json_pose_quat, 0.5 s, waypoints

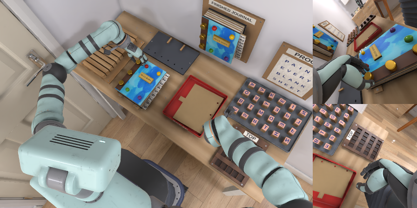R 394 -160 162, 29 65 -71, -28 -65 -71, 20, tips 13 23 104, 20 56 105, 5 56 105. L 549 274 65, -1 1 -100, -20 98 2, 26, tips 14 -19 105, 21 -57 105, 5 -58 104. Base. Camera 163 -223 1029, 24 29 -92, 54 -83 -12
{"right": {"position": [0.394, -0.160, 0.162], "rotation": [0.374, -0.904, 0.190, -0.080], "gripper": 0.020, "thumb": [0.013, 0.023, 0.104], "index": [0.020, 0.056, 0.105], "middle": [0.005, 0.056, 0.105]}, "left": {"position": [0.549, 0.274, 0.065], "rotation": [0.005, 0.102, -0.995, -0.008], "gripper": 0.026, "thumb": [0.014, -0.019, 0.105], "index": [0.021, -0.057, 0.105], "middle": [0.005, -0.058, 0.104]}, "base": [0.000, 0.000, 0.000]}

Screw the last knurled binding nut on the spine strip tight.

{"right": {"rotation": [0.375, -0.905, 0.187, -0.080], "index": [0.021, 0.057, 0.105]}, "left": {"position": [0.548, 0.275, 0.065], "rotation": [0.003, 0.604, -0.797, -0.002], "thumb": [0.013, -0.019, 0.105], "index": [0.020, -0.058, 0.105], "middle": [0.005, -0.059, 0.105]}}
